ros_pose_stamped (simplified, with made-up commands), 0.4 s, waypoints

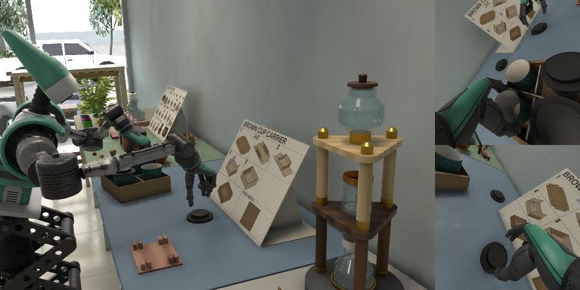R 551 -356 69, -1 1 -100, 76 65 0, 72, tips 15 4 124, 23 92 126, 6 90 125, -10 40 66, -22 39 59. L 446 48 83, -1 0 -100, -84 55 1, 71, tips 15 -2 124, 24 -88 125, 7 -90 125, -10 -43 56, -22 -42 51. Base. Camera 189 -1542 557, 33 91 -25, 94 -35 -4
right_pose: {position: {x: 0.5509, y: -0.3560, z: 0.0687}, orientation: {x: -0.418, y: -0.908, z: -0.001, w: 0.006}}
right_gripper: {position: 0.0725}
right_thumb: {thumb_x: 0.0149, thumb_y: 0.0037, thumb_z: 0.1243}
right_index: {index_x: 0.0234, index_y: 0.0918, index_z: 0.1258}
right_middle: {middle_x: 0.0063, middle_y: 0.0904, middle_z: 0.1253}
right_ring: {ring_x: -0.0097, ring_y: 0.0401, ring_z: 0.0661}
right_little: {little_x: -0.0215, little_y: 0.0394, little_z: 0.0592}
left_pose: {position: {x: 0.4462, y: 0.0479, z: 0.0831}, orientation: {x: 0.476, y: -0.880, z: -0.004, w: 0.003}}
left_gripper: {position: 0.0714}
left_thumb: {thumb_x: 0.0150, thumb_y: -0.0025, thumb_z: 0.1242}
left_index: {index_x: 0.0241, index_y: -0.0882, index_z: 0.1252}
left_middle: {middle_x: 0.0068, middle_y: -0.0896, middle_z: 0.1254}
left_ring: {ring_x: -0.0103, ring_y: -0.0431, ring_z: 0.0557}
left_little: {little_x: -0.0218, little_y: -0.0420, little_z: 0.0507}
base: {forward: 0.0000, left: 0.0000, turn_left: 0.000}

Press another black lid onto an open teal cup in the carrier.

right_pose: {position: {x: 0.5507, y: -0.3559, z: 0.0580}, orientation: {x: -0.418, y: -0.908, z: -0.001, w: 0.004}}
right_gripper: {position: 0.0695}
right_thumb: {thumb_x: 0.0148, thumb_y: 0.0042, thumb_z: 0.1243}
right_index: {index_x: 0.0234, index_y: 0.0887, index_z: 0.1258}
right_middle: {middle_x: 0.0064, middle_y: 0.0893, middle_z: 0.1253}
right_ring: {ring_x: -0.0107, ring_y: 0.0401, ring_z: 0.0661}
right_little: {little_x: -0.0214, little_y: 0.0394, little_z: 0.0593}
left_pose: {position: {x: 0.4475, y: 0.0520, z: 0.1257}, orientation: {x: 0.476, y: -0.880, z: -0.003, w: 0.003}}
left_gripper: {position: 0.0958}
left_thumb: {thumb_x: 0.0150, thumb_y: 0.0096, thumb_z: 0.1242}
left_index: {index_x: 0.0231, index_y: -0.0999, index_z: 0.1263}
left_middle: {middle_x: 0.0068, middle_y: -0.1029, middle_z: 0.1254}
left_ring: {ring_x: -0.0102, ring_y: -0.0412, ring_z: 0.0606}
left_little: {little_x: -0.0211, little_y: -0.0402, little_z: 0.0544}
base: {forward: 0.0001, left: 0.0001, turn_left: 0.000}
